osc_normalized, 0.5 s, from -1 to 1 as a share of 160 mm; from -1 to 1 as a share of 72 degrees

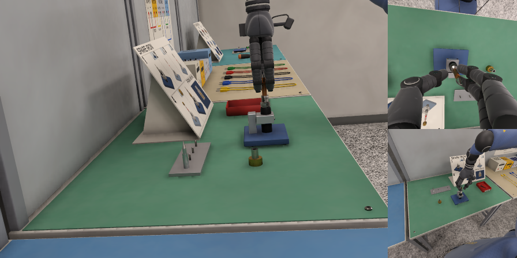R 537 -29 145, -3 12 -99, -18 98 12, 18, tips 0 -21 176, 15 19 178, -15 20 178. Base. Camera 353 1046 337, 33 -91 -26, -95 -31 -11

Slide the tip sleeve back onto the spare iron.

[0.000, -0.002, 0.062, 0.000, 0.000, 0.000, 0.69, 0.000, 0.000, 0.000, 0.000, -0.011, 0.001, 0.000, -0.010, 0.006, 0.000, 0.000, 0.000]
